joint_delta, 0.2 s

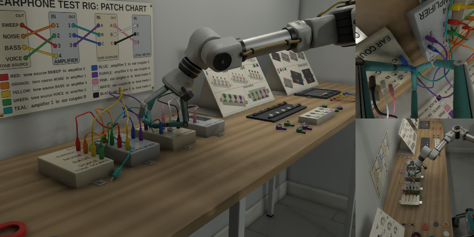R joints 95 51 -101 105 65 -46 34, 757 -166 42, 52 30 -80, 69 41 60, 11, tips 0 -16 166, 9 4 165, -9 4 166. Torso joints 257. Base. Camera 66 516 318, 62 -75 -25, -77 -64 0

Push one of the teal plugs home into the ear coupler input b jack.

R493503499502490505504489t500511494i485492491m515493491
